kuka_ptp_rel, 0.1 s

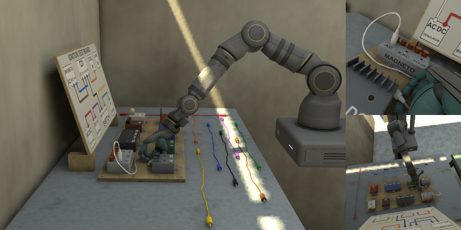R joints 14 54 25 91 -11 0 14, 606 126 10, 0 38 -93, 100 -1 0, 8, tips 15 25 91, 15 54 92, 5 37 62. Torso joints 522. Base. Camera 536 1273 470, 1 -97 -26, -100 -1 1

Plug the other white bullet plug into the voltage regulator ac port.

PTP_REL {A1 0.03, A2 0.03, A3 0.05, A4 -0.17, A5 -0.02, A6 0.16, A7 -0.02}
GRIP(2.0)
SET_thumb({thumb_x 0.0, thumb_y 1.0, thumb_z 0.0})
SET_index({index_x 0.5, index_y -1.3, index_z 0.0})
